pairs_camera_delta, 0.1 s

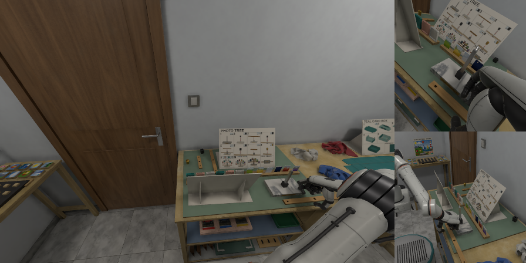R 625 378 739, -13 88 46, -34 -47 81, 30, tips 23 30 161, 24 99 157, 9 62 105, -14 57 94, -30 55 85. Base. Camera 775, 0 -85 -53

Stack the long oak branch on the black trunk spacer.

position x=+48 y=-6 z=+13 rotation rx=+0.2 ry=+5.7 rz=+7.5 grip=-4 thumb thumb_x=+0 thumb_y=+4 thumb_z=-7 index index_x=+0 index_y=-2 index_z=+0 middle middle_x=+0 middle_y=+0 middle_z=+0 ring ring_x=+0 ring_y=+0 ring_z=+0 little little_x=+0 little_y=+0 little_z=+0 | base forward=+0 left=+0 turn_left=+0.0
